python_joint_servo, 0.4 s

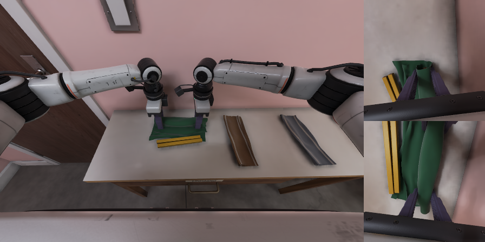R joints 86 21 -95 85 87 -83 -26, 493 -73 815, 0 0 -100, 100 1 0, 36. L joints 83 25 -90 88 -97 86 -26, 490 99 816, 0 0 -100, 100 2 0, 36. Torso joints 310. Base. Head 0 52. Camera 145 0 1272, 61 0 -79, 0 -100 0
right.servo_j([1.502, 0.361, -1.666, 1.480, 1.515, -1.449, -0.458])
right.gripper.move(0.036)
left.servo_j([1.441, 0.442, -1.578, 1.534, -1.685, 1.506, -0.458])
left.gripper.move(0.036)
torso.move(0.310)
base.move(0.000, 0.000, 0.000)
head.move(0.000, 0.909)

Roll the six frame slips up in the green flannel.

right.servo_j([1.525, 0.365, -1.648, 1.489, 1.533, -1.477, -0.456])
right.gripper.move(0.048)
left.servo_j([1.464, 0.445, -1.564, 1.543, -1.665, 1.531, -0.455])
left.gripper.move(0.048)
